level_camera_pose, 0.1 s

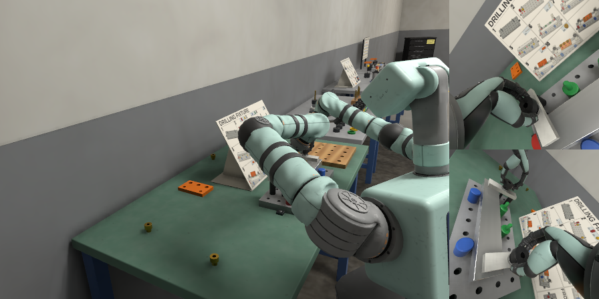R 308 468 1238, 0 100 0, -96 1 -28, 31, tips 12 18 104, 20 61 105, 5 61 105. L 186 467 1032, 1 100 0, 91 -1 -40, 31, tips 13 -18 105, 20 -61 106, 5 -61 106. Base. Camera 589, -1 34 94, 100 4 0
R577617560500600500404501472031t500500500i500500500m500500500 L547617508501600500591499460031t500500500i500500500m500500500 B500500500

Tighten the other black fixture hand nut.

R577617559500600500401500487013t502522493i499490497m500491496 L547617508500600500584500447014t501485496i499508498m500509498
